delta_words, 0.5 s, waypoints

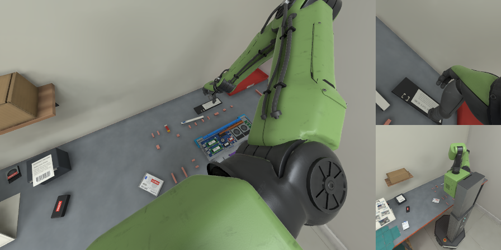R 131 571 536, 15 98 9, -48 0 88, 62, tips 15 8 124, 23 86 125, 6 85 125, -10 40 66. Base. Camera 655, 0 86 52, 100 0 0

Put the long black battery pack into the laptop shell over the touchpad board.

R down 53 tipaway 0 open 1t500500500i500500500m500500500r500500500 B500500500
